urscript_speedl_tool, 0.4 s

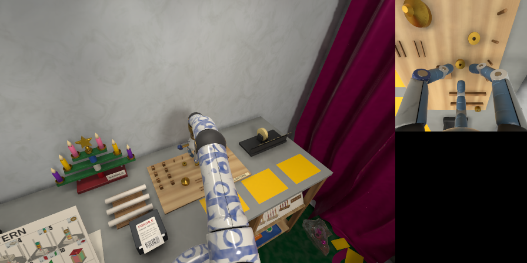R -5 789 714, 1 100 0, 5 0 100, 35, tips 0 -26 147, 22 13 147, -22 13 147. Base. Camera 858, 0 65 76, 100 0 0

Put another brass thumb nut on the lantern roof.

speedl(in_tool([-0.003, -0.004, 0.087, -0.02, 0.02, 0.00]), a=5)
rq_move(192)
set_thumb([0.000, 0.000, 0.000])
set_index([0.000, 0.000, 0.000])
set_middle([0.000, 0.000, 0.000])
set_base([0.000, 0.000, 0.000])
